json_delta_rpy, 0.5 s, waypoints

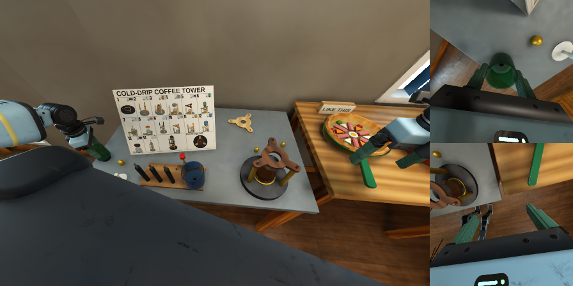R 483 -300 1042, 0 0 -100, 24 -97 0, 104. L 332 651 829, 0 0 -100, -72 -70 0, 58. Base. Head 20 52. Camera 160 26 1355, 58 21 -78, 34 -94 0

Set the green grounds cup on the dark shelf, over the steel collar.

{"right": {"position": {"x": -0.2, "y": -0.7, "z": 0.5}, "rotation": {"roll": -0.5, "pitch": -0.1, "yaw": -0.3}}, "left": {"position": {"x": 32.6, "y": -30.6, "z": 80.0}, "rotation": {"roll": 0.1, "pitch": -0.2, "yaw": -0.1}, "grip": 0.50}, "base": {"forward": 0.7, "left": 0.2, "turn_left": 0.0}, "head": {"pan": -0.4, "tilt": 0.1}}
